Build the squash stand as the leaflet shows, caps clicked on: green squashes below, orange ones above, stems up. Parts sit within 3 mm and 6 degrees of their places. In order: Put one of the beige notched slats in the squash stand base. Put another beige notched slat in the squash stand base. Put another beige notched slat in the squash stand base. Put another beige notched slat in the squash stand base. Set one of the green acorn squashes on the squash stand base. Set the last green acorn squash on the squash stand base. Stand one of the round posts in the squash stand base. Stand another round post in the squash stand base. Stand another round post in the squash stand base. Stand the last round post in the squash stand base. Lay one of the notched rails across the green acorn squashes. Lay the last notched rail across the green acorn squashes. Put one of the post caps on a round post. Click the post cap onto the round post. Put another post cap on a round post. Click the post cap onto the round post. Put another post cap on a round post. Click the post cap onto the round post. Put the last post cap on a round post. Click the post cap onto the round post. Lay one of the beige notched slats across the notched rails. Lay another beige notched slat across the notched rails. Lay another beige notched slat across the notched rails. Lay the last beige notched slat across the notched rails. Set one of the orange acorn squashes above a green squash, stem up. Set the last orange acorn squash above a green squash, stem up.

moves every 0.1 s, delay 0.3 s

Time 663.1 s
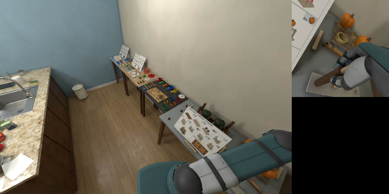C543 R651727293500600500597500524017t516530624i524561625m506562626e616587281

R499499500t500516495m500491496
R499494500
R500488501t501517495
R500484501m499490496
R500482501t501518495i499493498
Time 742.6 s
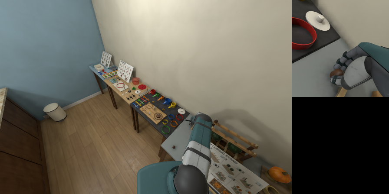C543 R631750403500600500556500583016t516531624i524560625m507564626e587630332

R514452477500504500500
R515452475500504500500
R517453475500505500500
R519454475499505500500
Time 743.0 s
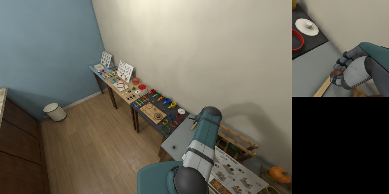C543 R635733397501600501559499581016t516531624i524560625m506564626e589611330

R522456474499505500500
R524458473499506500500
R528461471500507500500
R532465469500507500500
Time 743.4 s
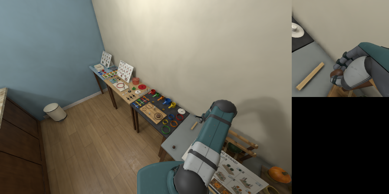C543 R642713386502600501565498576016t515531624i524560625m506564626e591591323

R536471467499508499500
R538478465499508500500
R541486465499508500500
R543492465499508499500
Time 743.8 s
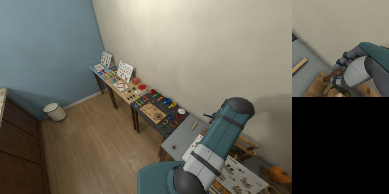C543 R652699376502600502571497570016t515531624i524560625m506564626e593578313

R544497464500509499500
R545500464500509500500
R545502465499509500500
R544504465499508500500t500515496m500489495
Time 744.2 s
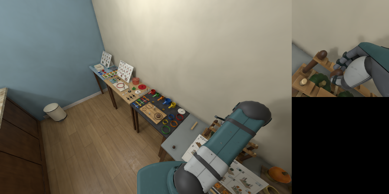C543 R670692360503600500580498560016t515531624i524560625m506564626e598575305

R545504466500508500500
R546504467500508499500
R546503467500508500500
R546502467500508500500
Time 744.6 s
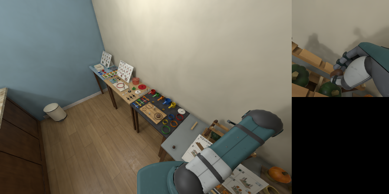C543 R689693345502600499587499549016t515531624i524559625m506564625e606580298

R547499469501508500500
R544498472501508500500
R534500479501507501500
R523504486501505500500
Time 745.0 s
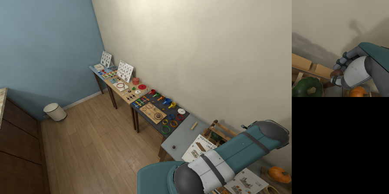C543 R708694332501600499592499539016t515531625i524559625m506564625e614590292

R511504493
hold
hold
hold
